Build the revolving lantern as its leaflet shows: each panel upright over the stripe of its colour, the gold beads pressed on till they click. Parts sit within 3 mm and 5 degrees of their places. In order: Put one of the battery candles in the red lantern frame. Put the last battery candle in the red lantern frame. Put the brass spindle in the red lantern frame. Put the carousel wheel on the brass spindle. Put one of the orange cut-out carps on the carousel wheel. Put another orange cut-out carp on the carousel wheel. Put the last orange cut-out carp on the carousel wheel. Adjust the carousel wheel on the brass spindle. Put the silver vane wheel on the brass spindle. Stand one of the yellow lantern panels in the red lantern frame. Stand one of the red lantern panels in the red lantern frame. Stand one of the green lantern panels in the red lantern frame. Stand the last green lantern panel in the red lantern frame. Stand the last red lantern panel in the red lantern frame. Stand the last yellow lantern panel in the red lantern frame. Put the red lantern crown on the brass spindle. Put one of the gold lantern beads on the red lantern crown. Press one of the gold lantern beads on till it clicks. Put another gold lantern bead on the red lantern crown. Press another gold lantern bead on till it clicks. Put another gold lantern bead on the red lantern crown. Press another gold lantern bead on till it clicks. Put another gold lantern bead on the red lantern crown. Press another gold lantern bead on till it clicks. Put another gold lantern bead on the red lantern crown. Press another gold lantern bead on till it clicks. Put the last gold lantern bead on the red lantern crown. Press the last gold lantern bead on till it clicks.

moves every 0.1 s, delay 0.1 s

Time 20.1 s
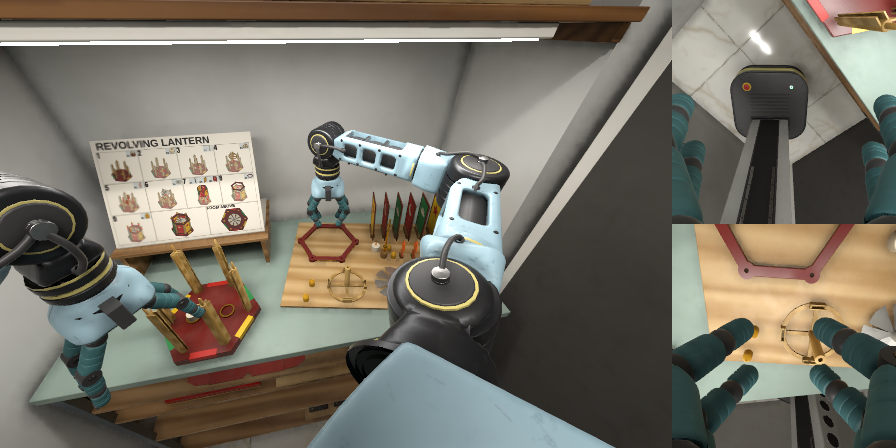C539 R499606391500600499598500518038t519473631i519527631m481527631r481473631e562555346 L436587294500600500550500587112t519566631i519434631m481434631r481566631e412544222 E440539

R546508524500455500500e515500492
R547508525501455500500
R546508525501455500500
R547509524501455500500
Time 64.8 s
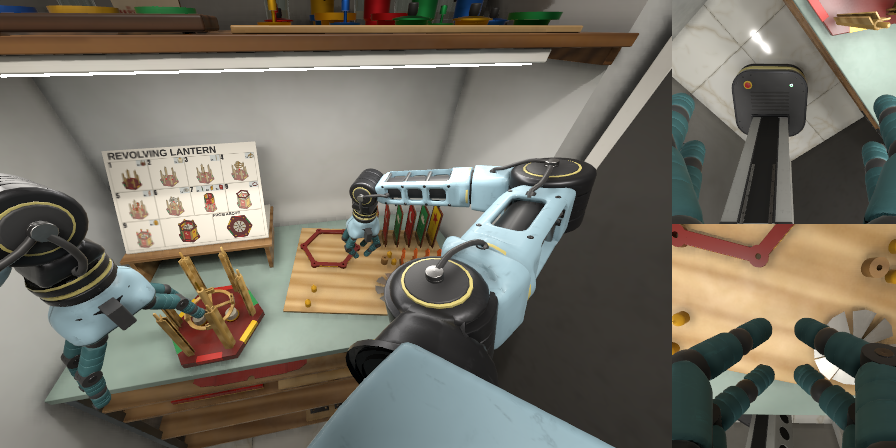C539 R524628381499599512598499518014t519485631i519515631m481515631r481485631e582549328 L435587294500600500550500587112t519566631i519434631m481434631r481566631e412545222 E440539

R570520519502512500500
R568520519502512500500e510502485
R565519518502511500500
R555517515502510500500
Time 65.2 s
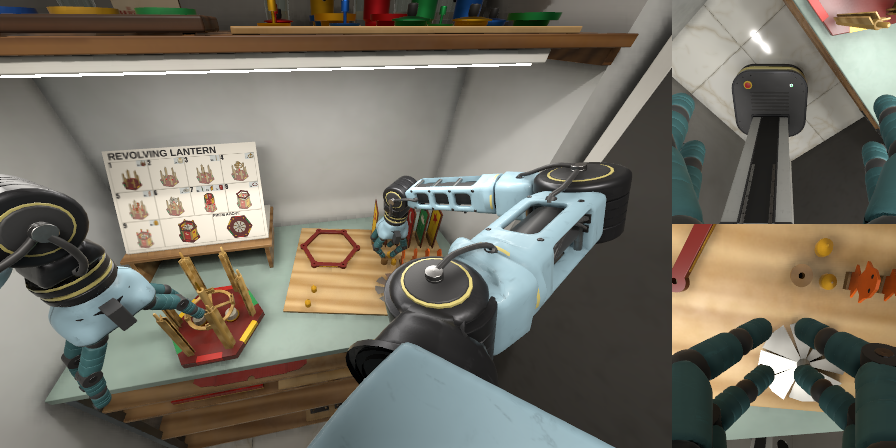C539 R545635388499599514600500505014t519485631i519515631m481515631r481485631e585548322 L435587294500600500550500587112t519566631i519434631m481434631r481566631e412545222 E440539

R543514511502507500500
R528510506502505500500
R515505503
hold
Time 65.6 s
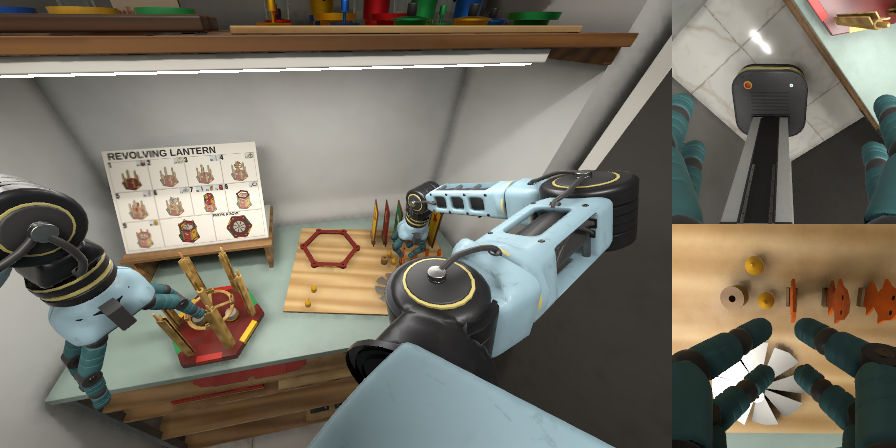C539 R558639392500599516600501497014t519485631i519515631m481515631r481485631e586549321 L435587294500600500550500587112t519566631i519434631m481434631r481566631e412545222 E440539

hold
hold
R500501499
R499507499
R499515499500500499500
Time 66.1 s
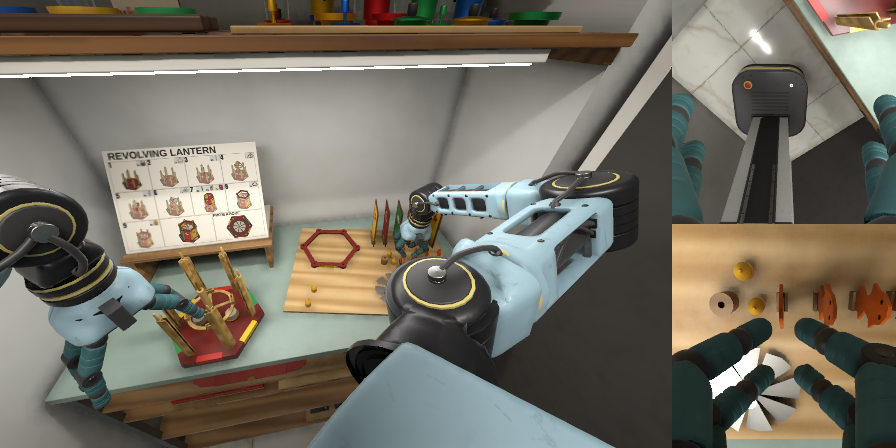C539 R559640392500599516600500497014t519485631i519515631m481515631r481485631e586549322 L435587294500600500550500587112t519566631i519434631m481434631r481566631e412545222 E440539

R499521499
R499523499t500505500i500496500m500495500r500505500
R500517499
Rt500506500i500496500
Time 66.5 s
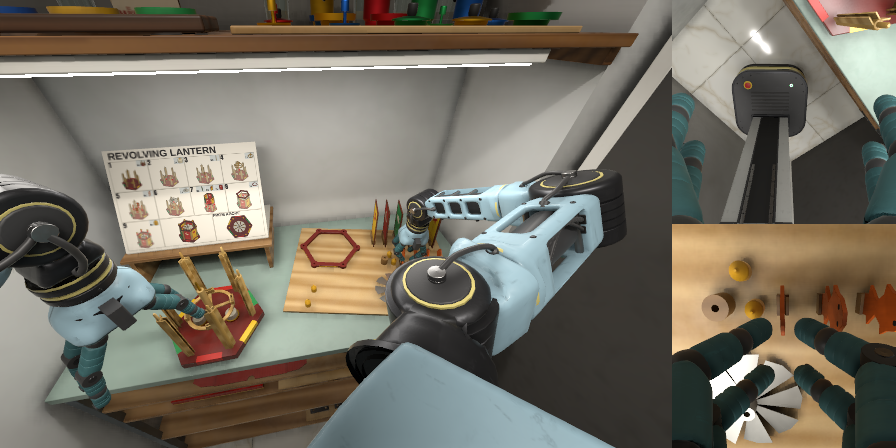C539 R558646393501599516600500497010t519487631i519513631m481513631r481487631e584551325 L435587294500600500550500587112t519566631i519434631m481434631r481566631e412545222 E440539

Rt500506500i500496500m500495500r500505500
Rt500506500i500496500m500495500r500505500
Ri500496500m500495500r500505500
Rt500505498i500494498m500494498r500506498
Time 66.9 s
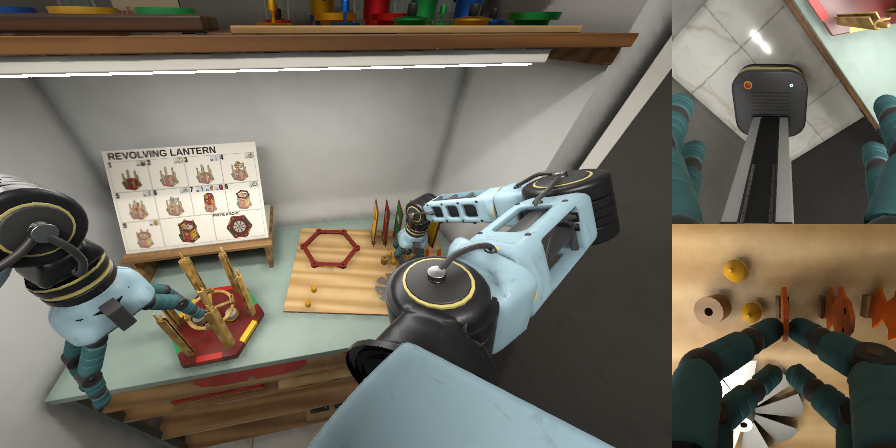C539 R558648393501599516600499497000t519493632i519510631m481508631r481492631e584551325 L435587294500600500550500587112t519566631i519434631m481434631r481566631e412545222 E440539

R500499499t500514492i500478488m500481489r500520489
Rt500522485i500467476m500469477r500531477
Rt500524483i500463472m500466473r500534473
Rt500524484
hold
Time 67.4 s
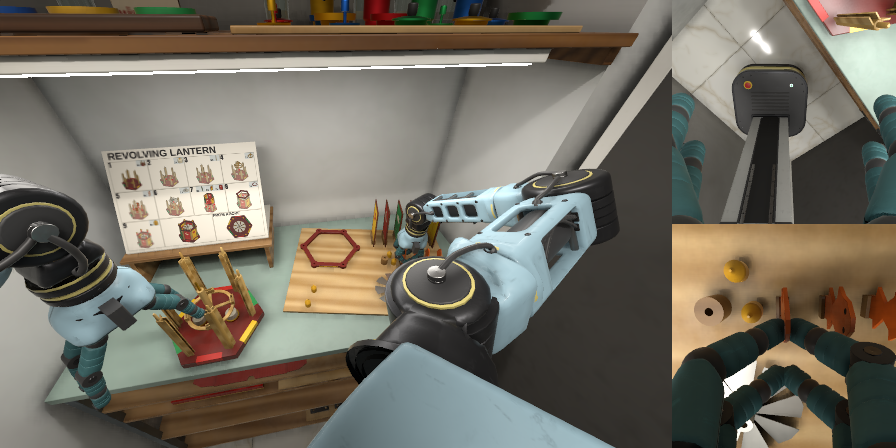C539 R558648393501599516600499497000t519496630i519508630m481505630r481495630e584551325 L435587294500600500550500587112t519566631i519434631m481434631r481566631e412545222 E440539

R500497498t500523485
R499490498
R497480498500498500500e504497493
R487469496500494500500e505495491
R474463493500488500500e505495491
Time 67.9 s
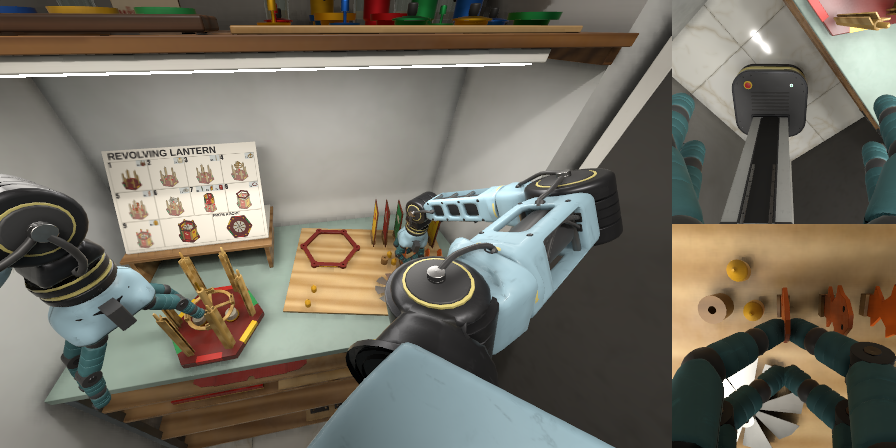C539 R558645392501599516600499498000t519496630i519508630m481505630r481495630e585550323 L435587294500600500550500587112t519566631i519434631m481434631r481566631e412545222 E440539

R455469489500479500500
R439480485500471500500
R428489483500466500500
R423493482500463501500
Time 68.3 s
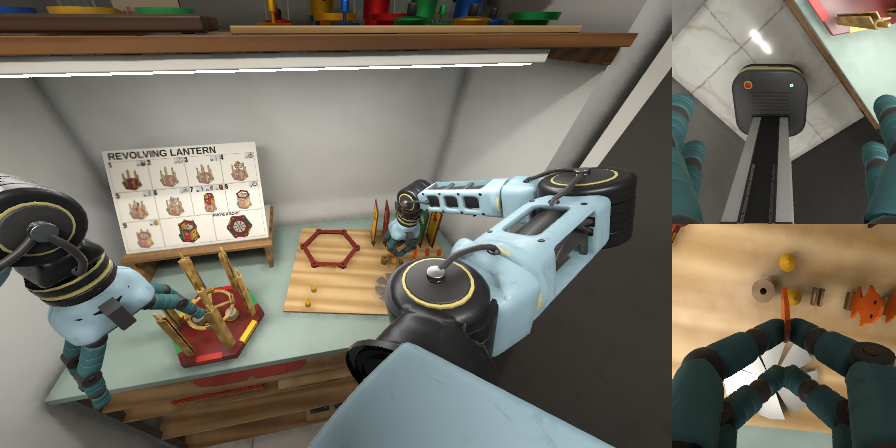C539 R544636390498599516598499520000t519496630i519508630m481505630r481495630e584548324 L435587294500600500550500587112t519566631i519434631m481434631r481566631e412545222 E440539

R422495482499463501500e482509526
R422495481499462501500e477512530
R422495481500463501500e473514532
R421494481500462501500
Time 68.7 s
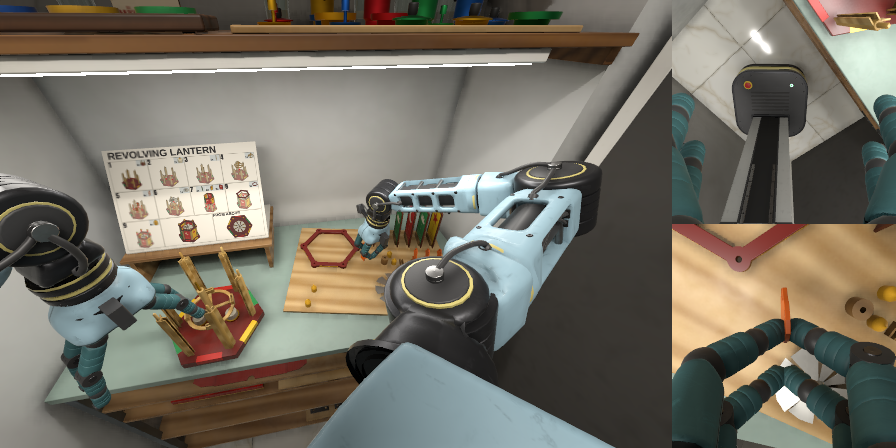C539 R520634384492599513583499556000t519496630i519508630m481505630r481495630e578551332 L435587294500600500550500587112t519566631i519434631m481434631r481566631e412545222 E440539

R421495481500463501500
R421495481500463500500
R421495481500463500500
R422495481500463501500
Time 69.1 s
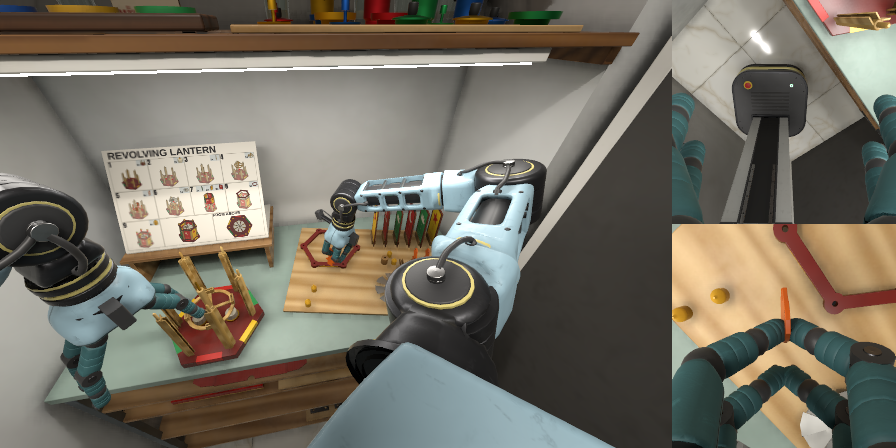C539 R495633378487599509554499584000t519496630i519508630m481505630r481495630e566555343 L435587294500600500550500587112t519566631i519434631m481434631r481566631e412545222 E440539

R422495481500462501500
R423495482500463501500
R428495482500466501500
R435495484500470501500
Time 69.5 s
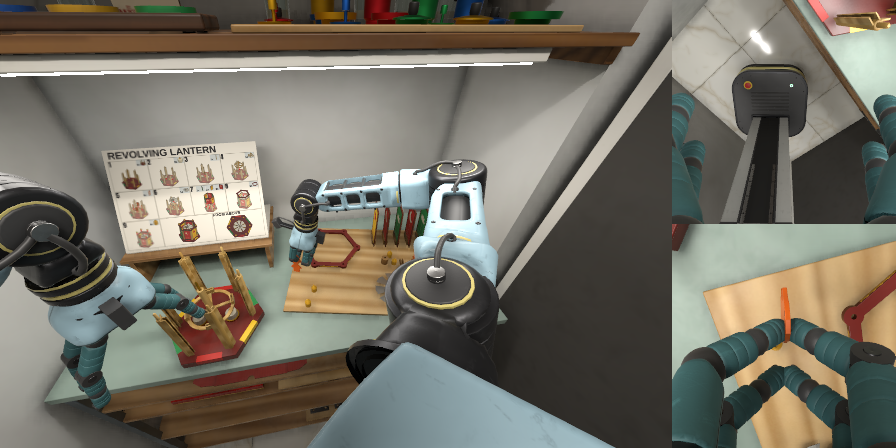C539 R471632373485599503516500599000t519496630i519508630m481505630r481495630e549560352 L435587294500600500550500587112t519566631i519434631m481434631r481566631e412544222 E440539

R448495487500476501500e454506511
R462496490501482501500
R478497493501489501500
R489498496t500523486i500463472
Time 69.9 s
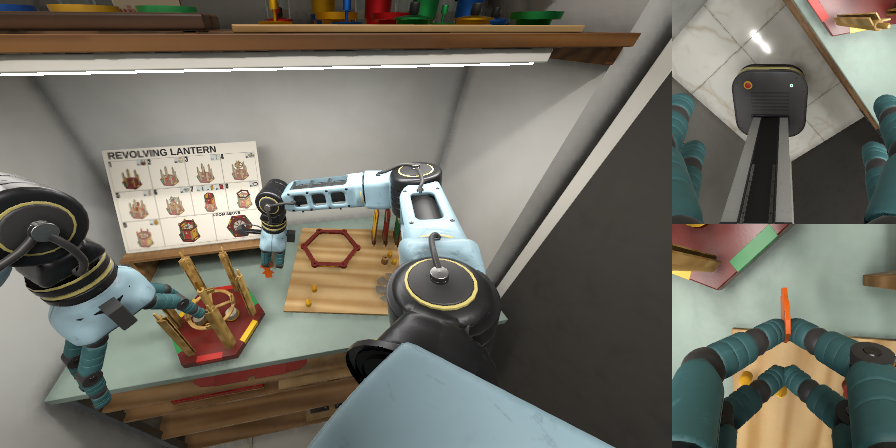C539 R455631369485599498491500600000t519496630i519508630m481505630r481495630e537562354 L436587294500600500550500587112t519566631i519434631m481434631r481566631e413544222 E440539

hold
hold
hold
hold
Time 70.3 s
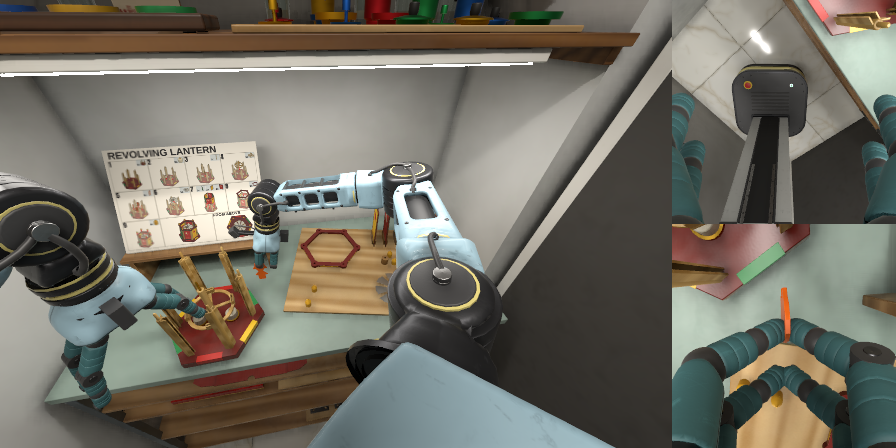C539 R453631369484599498488500599000t519496630i519508630m481505630r481495630e536562354 L436587294500600500550500587112t519566631i519434631m481434631r481566631e413544222 E440539

hold
R497491500500499500500
R493480501500498500500
R487465503501497500500
R482453504501496500500
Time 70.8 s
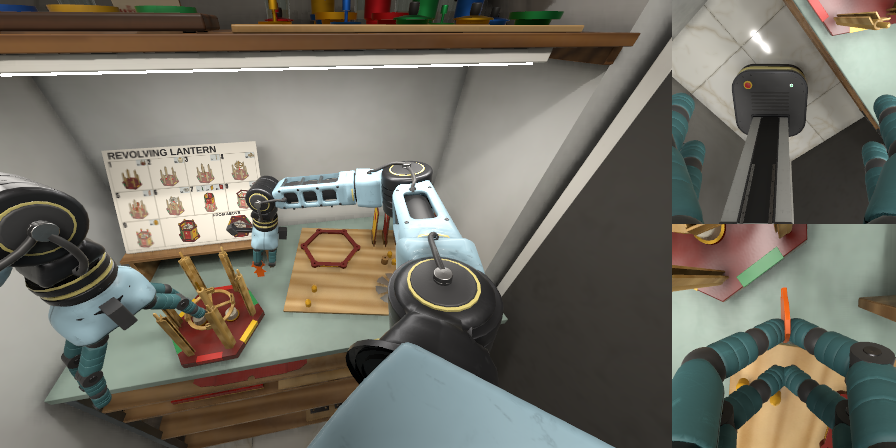C539 R451626370484599498486499599000t519496630i519508630m481505630r481495630e535561355 L436587294500600500550500587112t519566631i519434631m481434631r481566631e413544222 E440539

R478443504501495500500
R476437503501494500500
R475433502501494500500
R474432500501494500500
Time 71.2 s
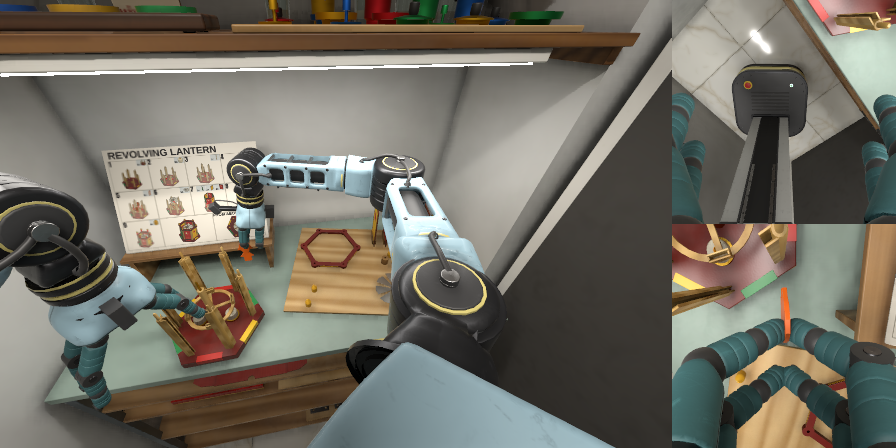C539 R444608371484599498480499598000t519496630i519508630m481505630r481495630e528558355 L436587294500600500550500587112t519566631i519434631m481434631r481566631e413544222 E440539

R470436498501493500500
R466445494502491500500
R459469486502489500500
R455496478503487500500
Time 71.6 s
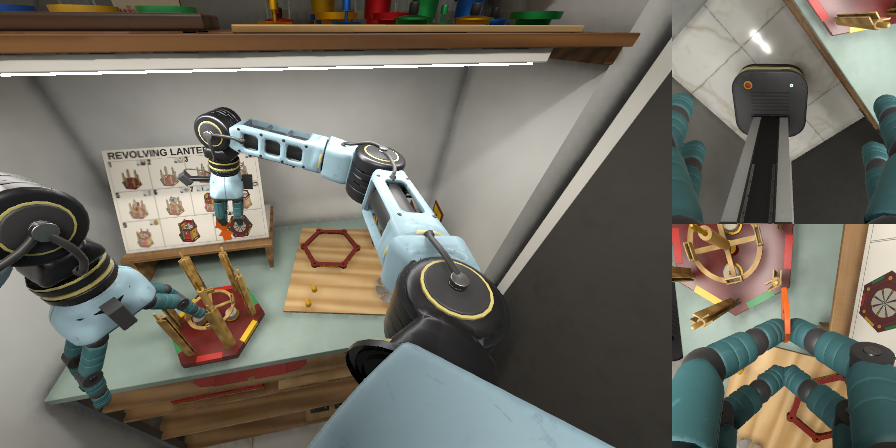C539 R434591370484599498472498596000t519496630i519508630m481505630r481495630e516553354 L436587294500600500550500587112t519566631i519434631m481434631r481566631e413544222 E440539

R457523472503488500500
R463543470503489501500e471512493
R473556473502492501500e481516495
R481564478501493501500t500522487i500463471
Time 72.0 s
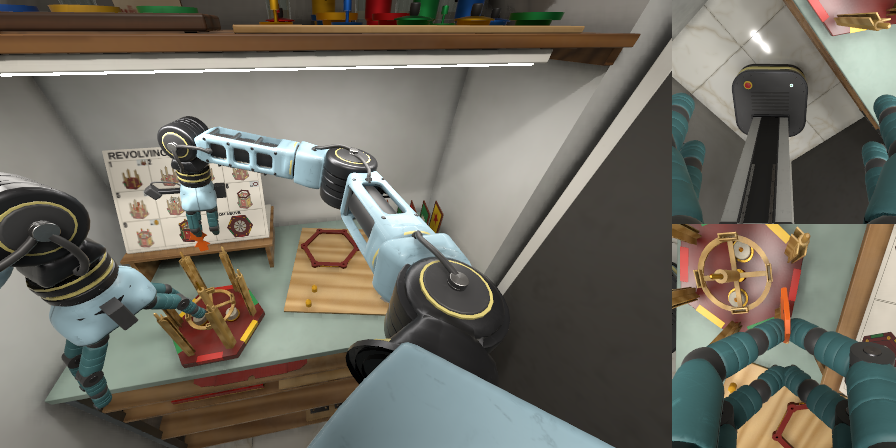C539 R422601362485599498460495592000t519496630i519508630m481505630r481495630e506555352 L436587294500600500550500587112t519566631i519434631m481434631r481566631e413545222 E440539

R489565484
R493561489501497501500
R497551493
R499539495
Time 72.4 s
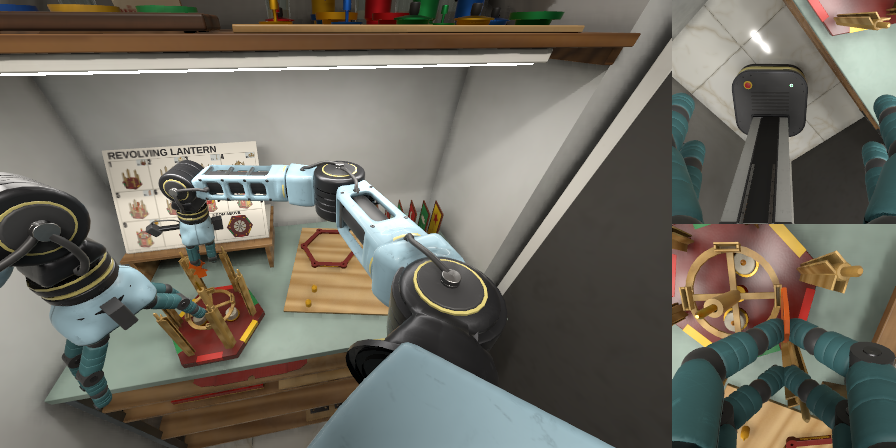C539 R418619358485599498457495590000t519495630i519508630m481505630r481495630e503561350 L436587294500600500550500587112t519566631i519434631m481434631r481566631e413544222 E440539

R501524497
hold
hold
hold
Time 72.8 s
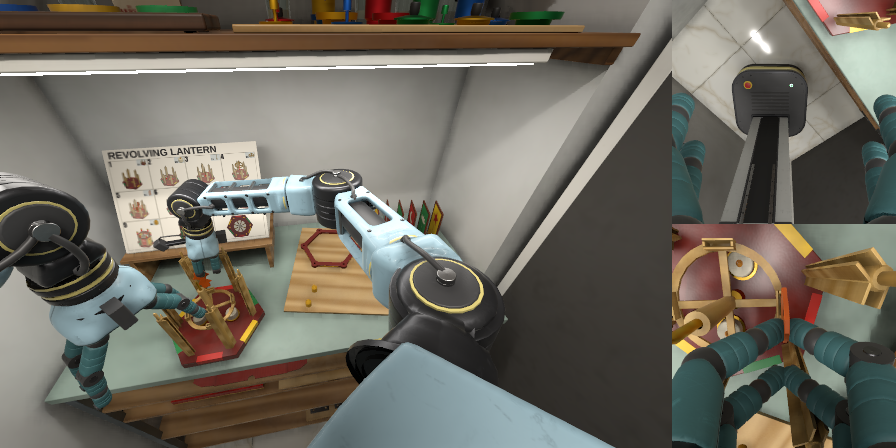C539 R418625358484599499456494590000t519495630i519508630m481505630r481495630e503564350 L436587294500600500550500587112t519566631i519434631m481434631r481566631e413544222 E440539

hold
R501503498
R501507498499500500500
R501510498
R500510498
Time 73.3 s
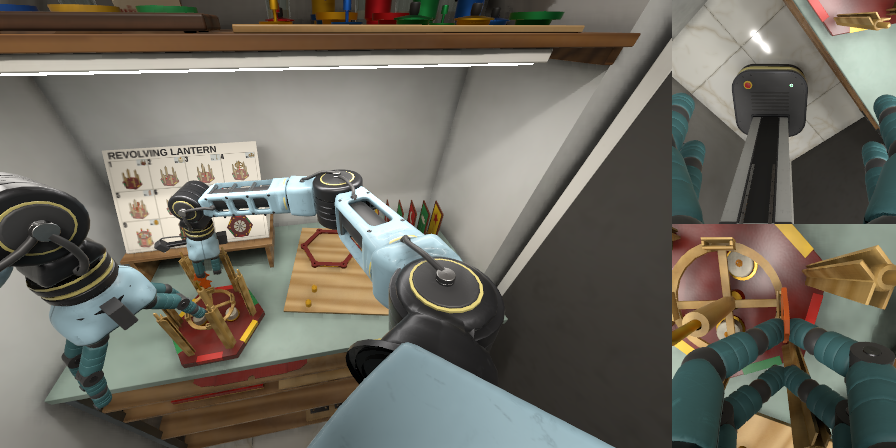C539 R418627358484599498456495590000t519495630i519508630m481505630r481495630e503565350 L436587294500600500550500587112t519566631i519434631m481434631r481566631e413544222 E440539

R500510498
R500509499
R501507499
hold
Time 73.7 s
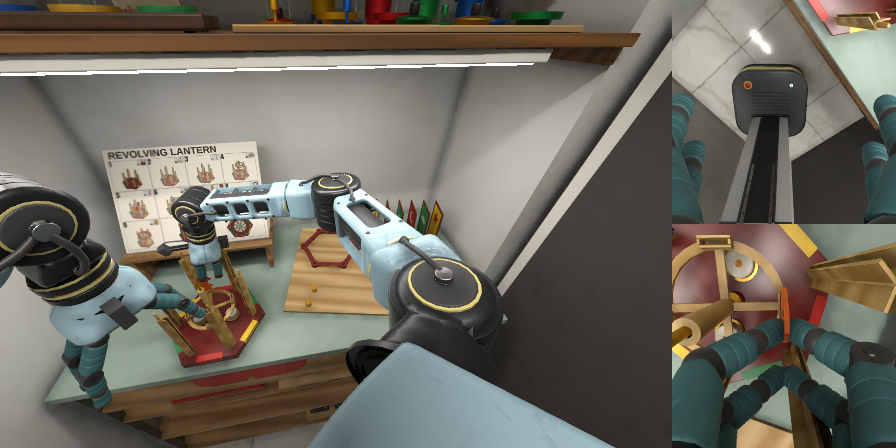C539 R418630358484599498456495590000t519495630i519508630m481505630r481495630e503566350 L436587294500600500550500587112t519566631i519434631m481434631r481566631e413544222 E440539

hold
hold
hold
Rt500512494i500479488m500481489r500519489
Rt500501500i500501500m500500501r500499500
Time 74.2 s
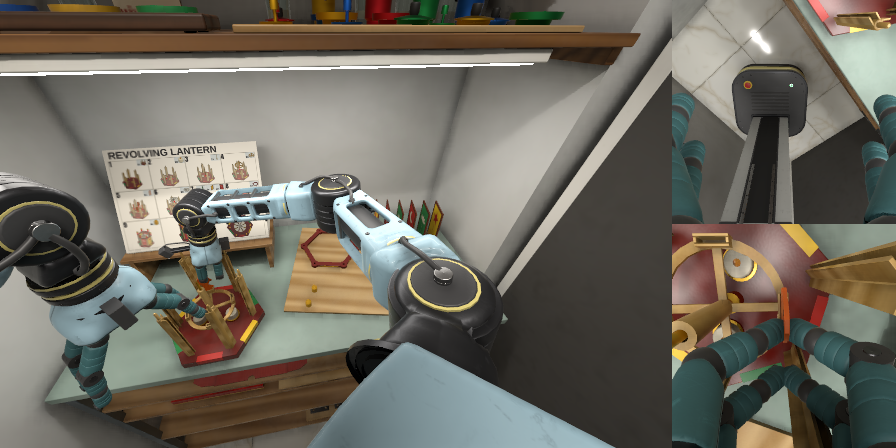C539 R418631358484599498456495590000t519495630i519508630m481505630r481495630e503566350 L436587294500600500550500587112t519566631i519434631m481434631r481566631e413544222 E440539

Rt500498500i500502500m500502500r500498500
Rt500496500i500504500m500504500r500496500
Rt500496499i500503499m500504499r500497499
Rt500497500
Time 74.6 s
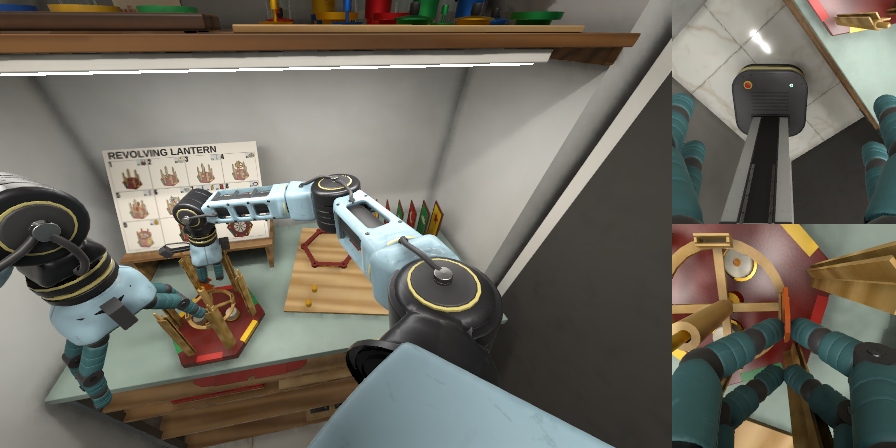C539 R418631358484599498456495590003t519492631i519511631m481508630r481492630e503566350 L436587294500600500550500587112t519566631i519434631m481434631r481566631e413544222 E440539

Ri500499500
Rt500499500i500499500r500499500
R500493498
R501484498
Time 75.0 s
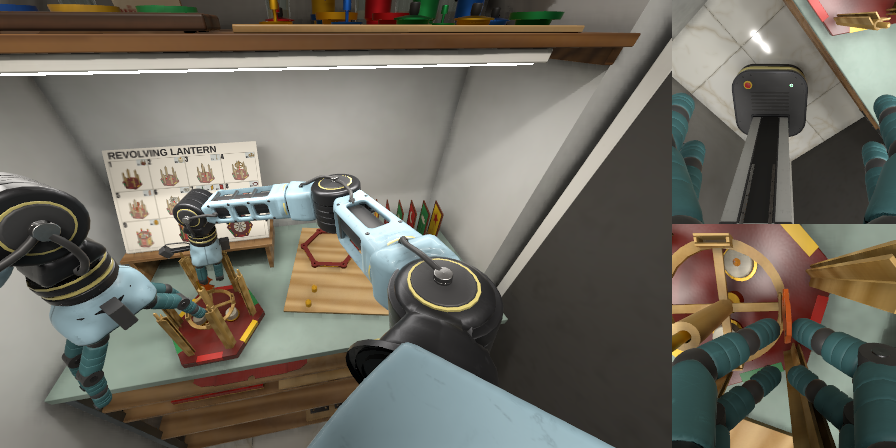C539 R418631358484599498456495590006t519490630i519512630m481510630r481490630e503566350 L436587294500600500550500587112t519566631i519434631m481434631r481566631e413544222 E440539

R501468499t500499500
R503452499t500498501m500501501r500498501
R506438500500502500500t500496501i500503501m500504501r500496501
R512428500500504499500r500496501
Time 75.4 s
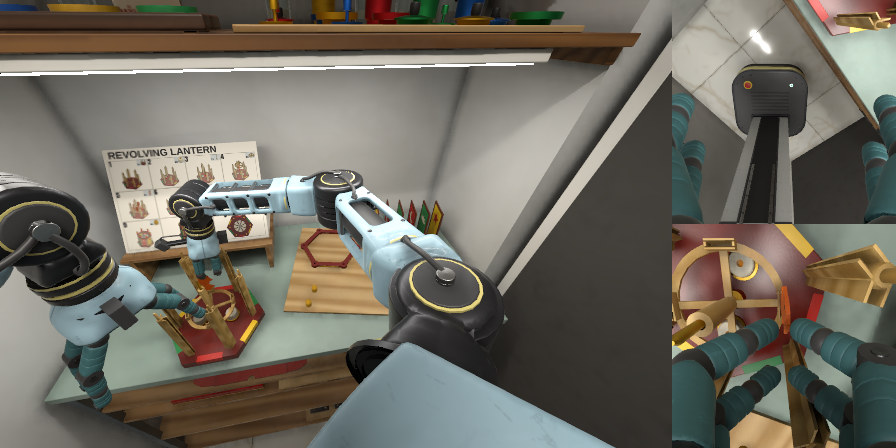C539 R419621358484599498457495590007t519488631i519512630m481511630r481489630e504562351 L436587294500600500550500587112t519566631i519434631m481434631r481566631e413544222 E440539

R525436504500510499500
R544457508500517500500m500502500
R562482512499524500500t500499500r500498500
R574502514499528500500
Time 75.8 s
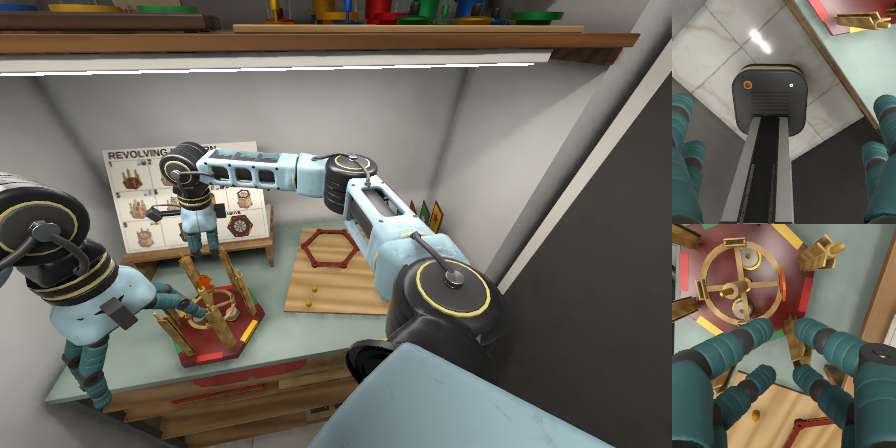C539 R427603360483599500467494594013t519486631i519514631m481514631r481486631e515556354 L436587294500600500550500587112t519566631i519434631m481434631r481566631e413544222 E440539

R580512515499530500500
R581517515499531500500
R581519515499532500500
R581519515499532500500
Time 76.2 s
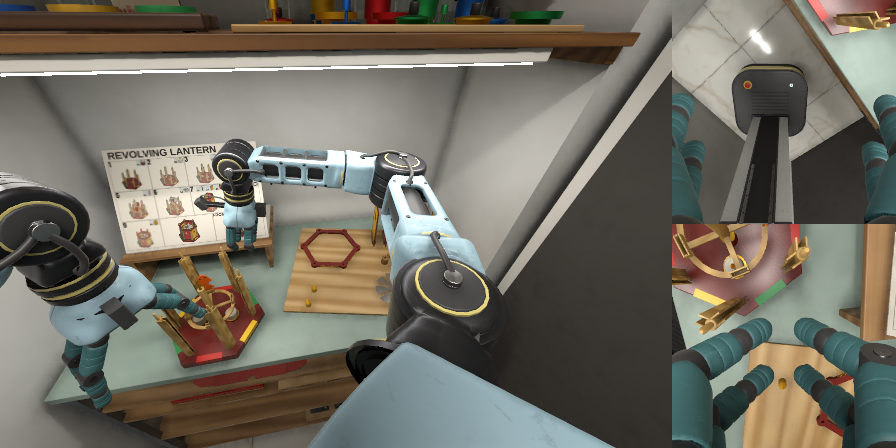C539 R450607365483598505498495600013t519485631i519514631m481515631r481485631e539557354 L436587294500600500550500587112t519566631i519434631m481434631r481566631e413544222 E440539

R581520515498532499500
R582519516498532499500
R582519516498532500500
R582519516499531500500e558494465
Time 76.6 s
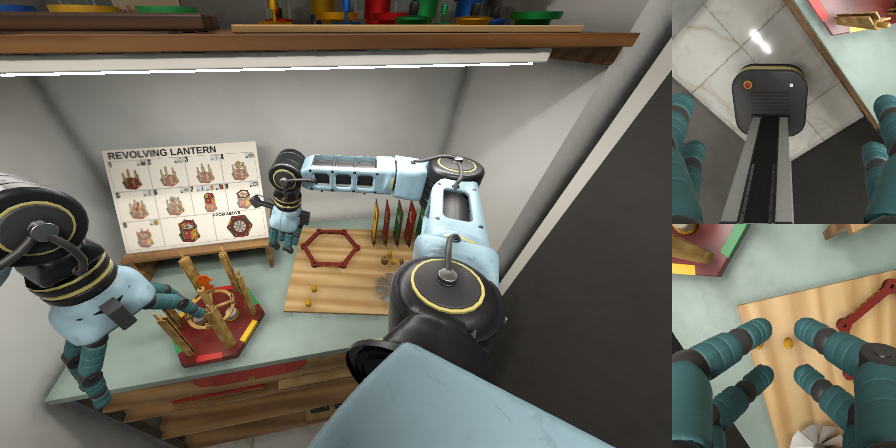C539 R475613371485598509532497595013t519485631i519514631m481515631r481485631e560556347 L436587294500600500550500587112t519566631i519434631m481434631r481566631e412545222 E440539

R581519515499531500500e553495462
R580519515499531500500
R580519515499532500500
R580519515499532500500
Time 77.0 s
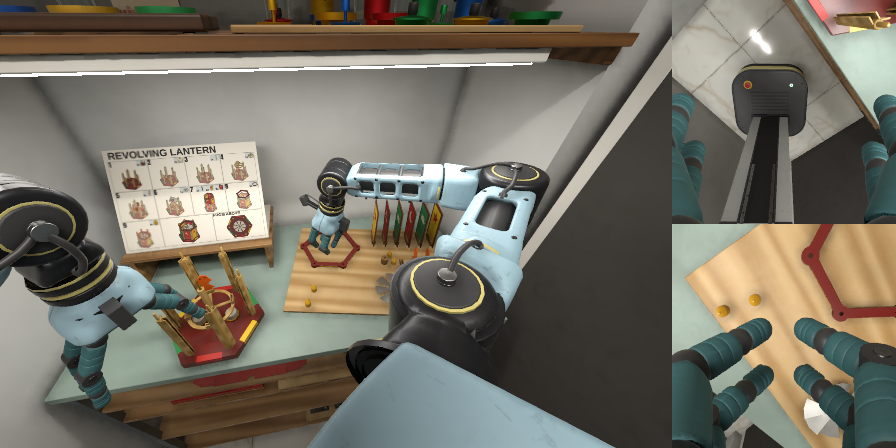C539 R500619377487598512561498579013t519485631i519514631m481515631r481485631e576554334 L435587294500600500550500587112t519566631i519434631m481434631r481566631e412545222 E440539

R580518516500532500500e530494462
R580518516500531500500e524496466
R581518516500531500500e521499467
R581518515499531500500
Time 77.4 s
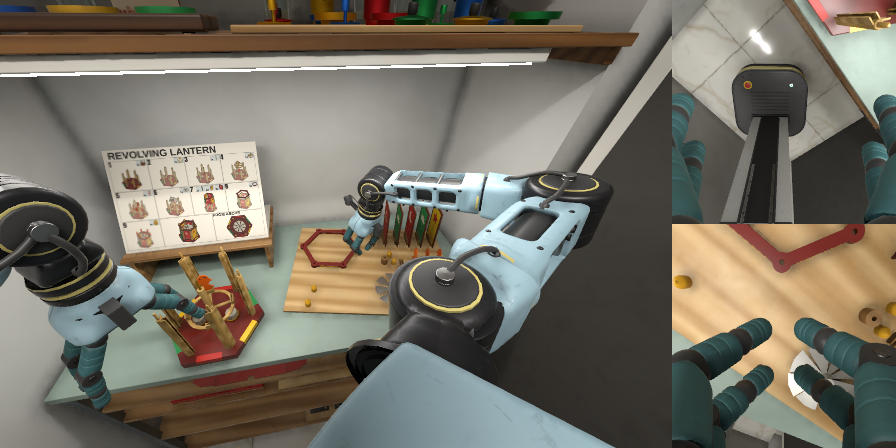C539 R524625382491598515584499554013t519485631i519514631m481515631r481485631e585552323 L435587294500600500550500587112t519566631i519434631m481434631r481566631e412544222 E440539

R581519515499531500500
R580518516500531500500
R576518515500530499500e507504487
R570518514500528500500
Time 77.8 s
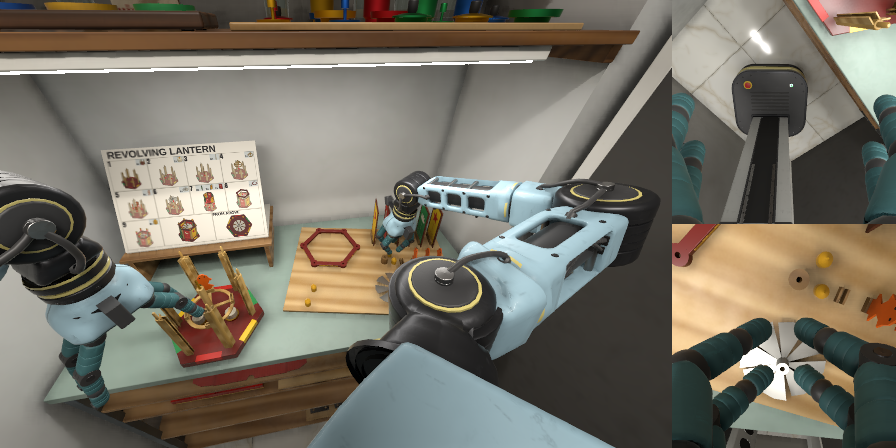C539 R549631388496599516597500523013t519485631i519514631m481515631r481485631e589552316 L435586294500600500550500587112t519566631i519434631m481434631r481566631e412544222 E440539

R557519511500523500500
R540520507500516500500
R524517504500509499500
R511511501
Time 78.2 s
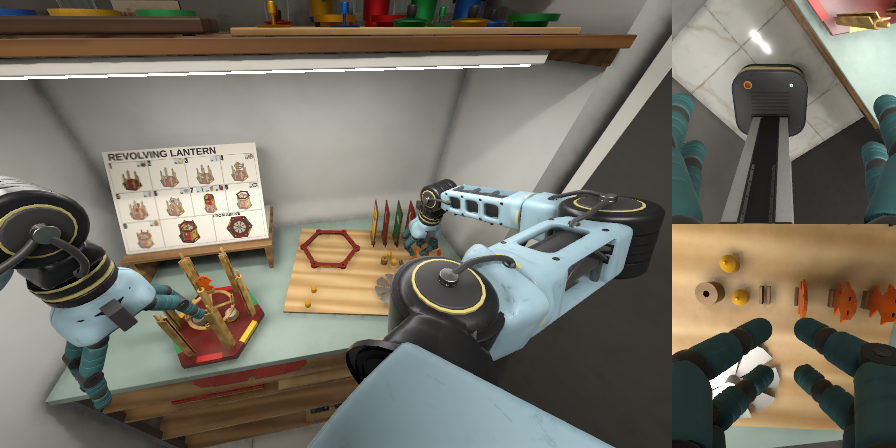C539 R566638392499599516600501499014t519485631i519514631m481515631r481485631e589555316 L435588294500600500550500587112t519566631i519434631m481434631r481566631e412545222 E440539

hold
R502501499
hold
hold
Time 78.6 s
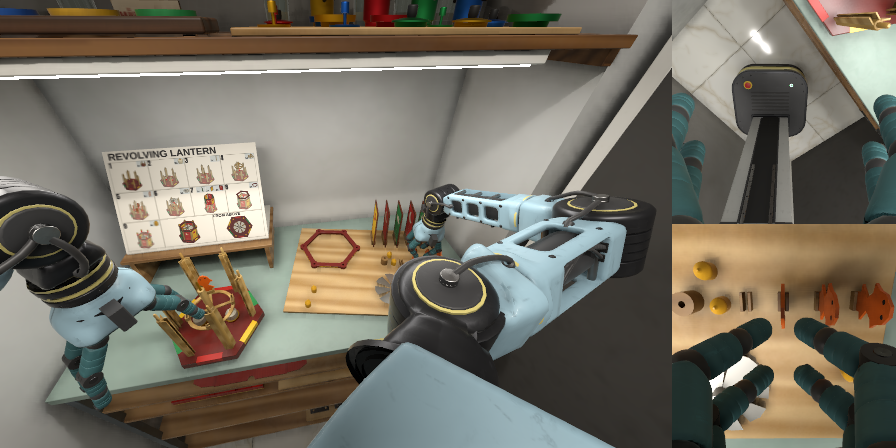C539 R568640392500599516600500497014t519485631i519514631m481515631r481485631e589555316 L435588294500600500550500587112t519566631i519434631m481434631r481566631e412545222 E440539

hold
hold
hold
R499499499
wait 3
R500507499501501500500
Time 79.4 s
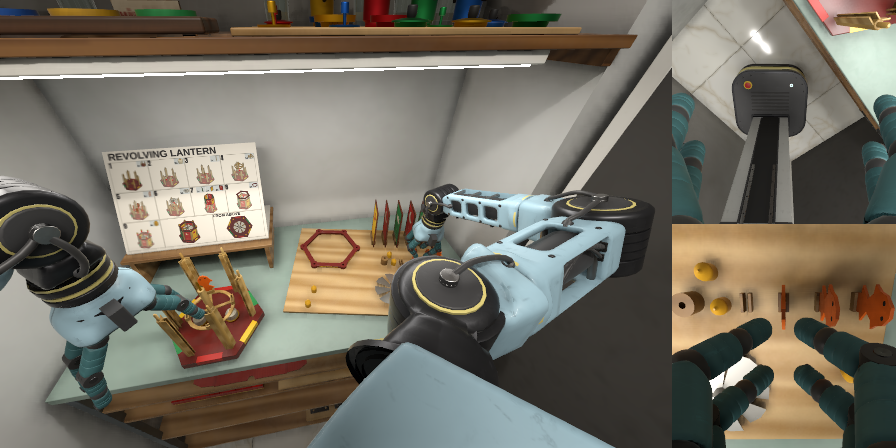C539 R568640392500599516600500497014t519485631i519514631m481515631r481485631e589555316 L435588294500600500550500587112t519566631i519434631m481434631r481566631e412545222 E440539

R500515499
R500522499
R500523498
R501517498
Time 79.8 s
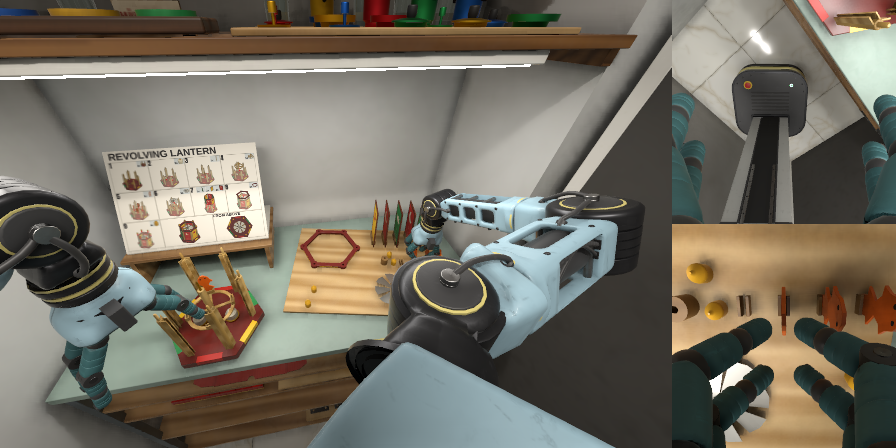C539 R568646393501599516600500496014t519485631i519514631m481515631r481485631e588556318 L435588294500600500550500587112t519566631i519434631m481434631r481566631e412545222 E440539

hold
hold
Rt500505500i500495500m500496500r500504500
hold
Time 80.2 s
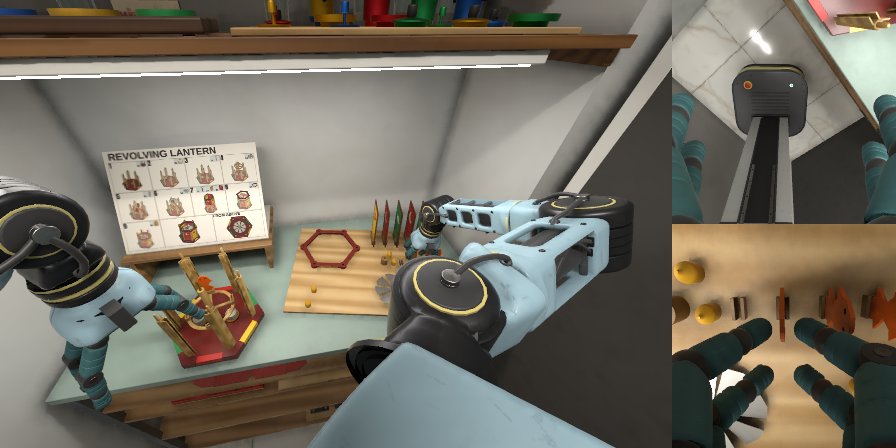C539 R568648392501599517600500496012t519486631i519514631m481514631r481485631e588557319 L435588294500600500550500587112t519566631i519434631m481434631r481566631e412545222 E440539

Rt500505500i500494500
R500499499t500506500i500494500m500496501r500504501
Rt500505500i500495500m500496500r500504500
Rt500505500i500495500m500495500r500505500
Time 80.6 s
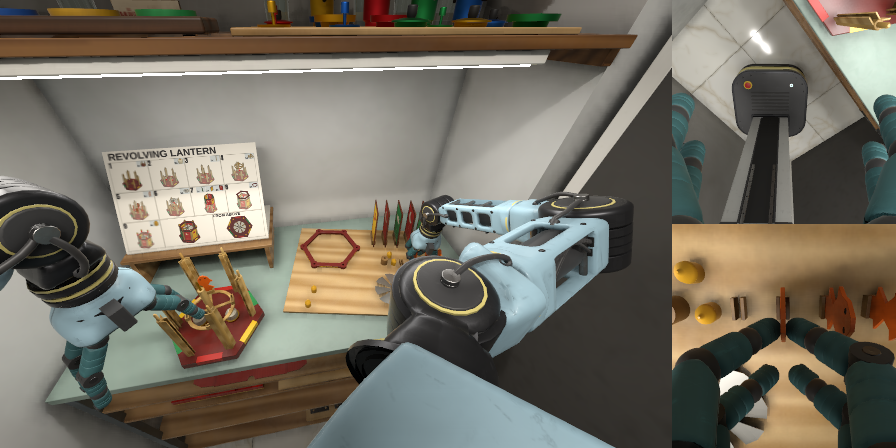C539 R568648392501599517600500496000t519492632i519508632m481510631r481490631e588557319 L435588294500600500550500587112t519566631i519434631m481434631r481566631e412545222 E440539

Rt500500499i500499499m500495500r500505500
Rt500503499i500496499m500499500r500501500
Rt500512494i500482491m500486493r500514493
Rt500522488i500469480m500473482r500527482
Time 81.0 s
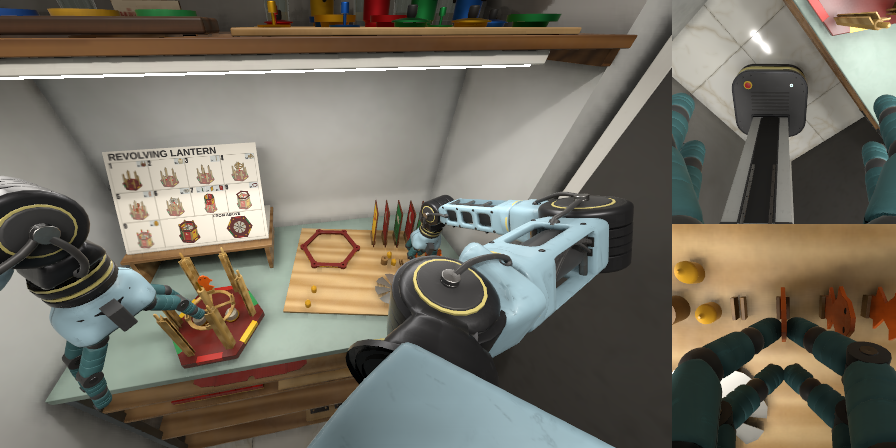C539 R568648392501599517600500496000t519494631i519507632m481505630r481495630e588557319 L435588294500600500550500587112t519566631i519434631m481434631r481566631e412545222 E440539

Rt500527482i500461469m500465472r500535472
Rt500526483i500462470m500467473r500533474
R500497498m500467474e501504498
R499489498
R495479498t500525484
R478472495500499500500
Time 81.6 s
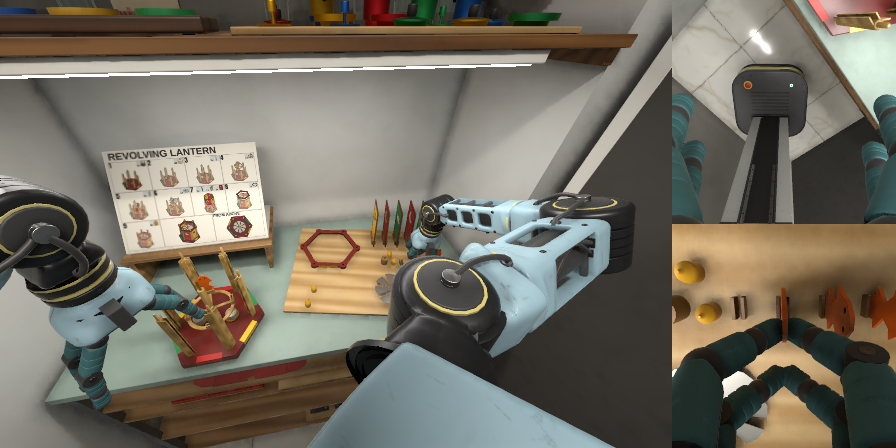C539 R568647392501599517600500496000t519494630i519507631m481504630r481495630e588556317 L435587294500600500550500587112t519566631i519434631m481434631r481566631e412545222 E440539

R460470491500497500500
R442474488500495500500e496492507
R431480486500495500500e493496513
R425486486500494500500e490501519
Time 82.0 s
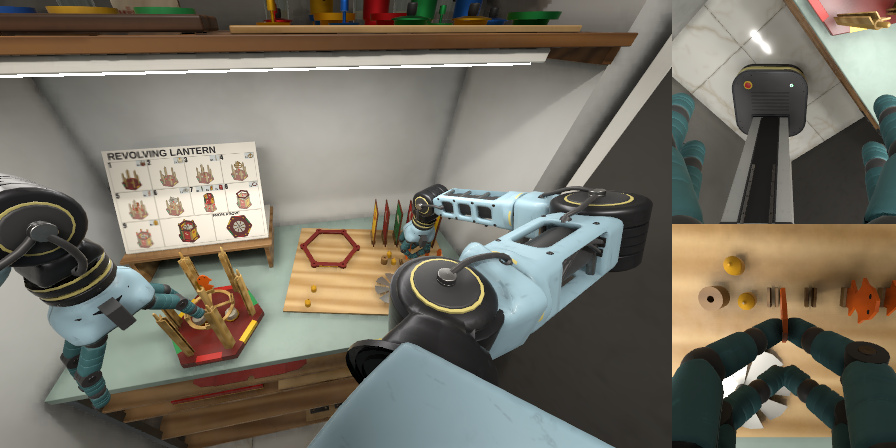C539 R556638390500599517600500499000t519494630i519507631m481504630r481495630e588553319 L435587294500600500550500587112t519566631i519434631m481434631r481566631e412545222 E440539

R424491485499494500500
R423494484499494501500
R422495484500494501500
R422496484500494501500
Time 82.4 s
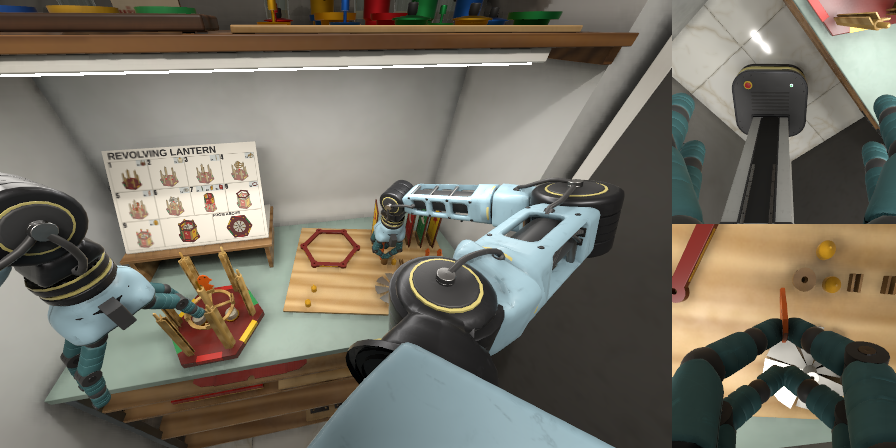C539 R532635386500599516600499505000t519495630i519507631m481504630r481495630e582554327 L435587294500600500550500587112t519566631i519434631m481434631r481566631e412545222 E440539

R422496484500494500500
R422496484500494501500
R422496484500494501500
R421496483500494501500
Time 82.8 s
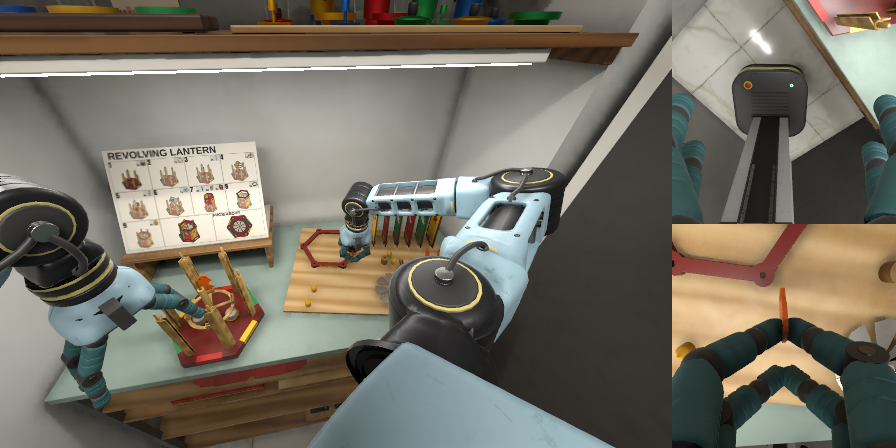C539 R508634381499599516599499512000t519495630i519507631m481504630r481495630e571556339 L435587294500600500550500587112t519566631i519434631m481434631r481566631e412545222 E440539

R422496483500494500500
R425496484500495500500
R430496485500495501500
R443496488500496501500
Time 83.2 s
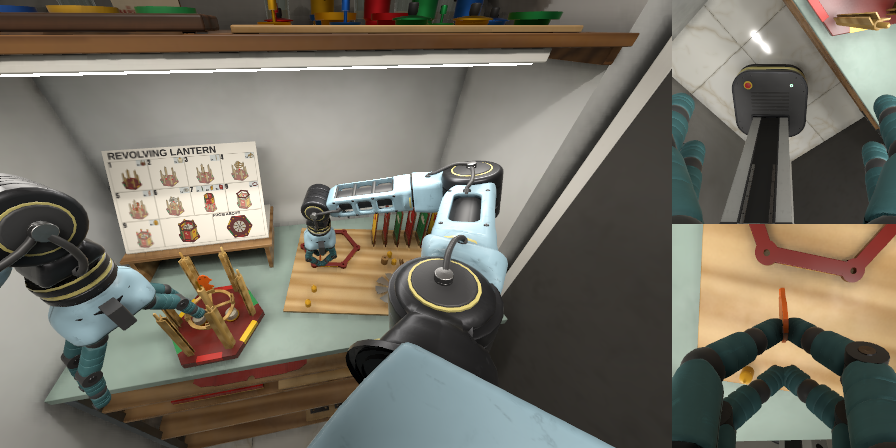C539 R484633377498599516598499518000t519495630i519507631m481504630r481495630e555559349 L435587294500600500550500587112t519566631i519434631m481434631r481566631e412545222 E440539

R457497490500497501500
R474497493
hold
R496499497501499501500
